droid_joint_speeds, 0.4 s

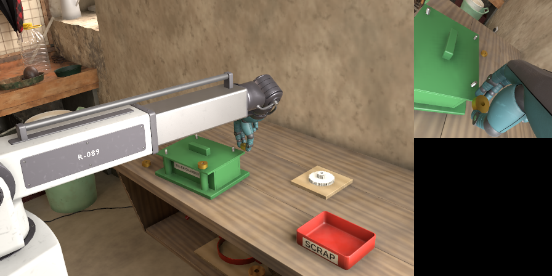R joints 14 87 250 36 -78 -79, 798 -77 121, 0 0 -100, 50 86 0, 22, tips 14 29 122, 24 65 123, 6 67 123, -8 29 64, -16 31 56. Torso joints 659. Base. Camera -258 -791 743, 70 57 -42, 60 -79 -7

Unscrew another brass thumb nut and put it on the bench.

[0.04, -0.24, -0.149, -0.57, 1.14, 1.64, 0.93, 0.000, 0.005, 0.000, 0.000, 0.000, 0.000, 0.001, -0.004, 0.001, 0.000, 0.000, 0.000, 0.000, 0.000, 0.000, 0.000, 0.000, 0.000, 0.000]
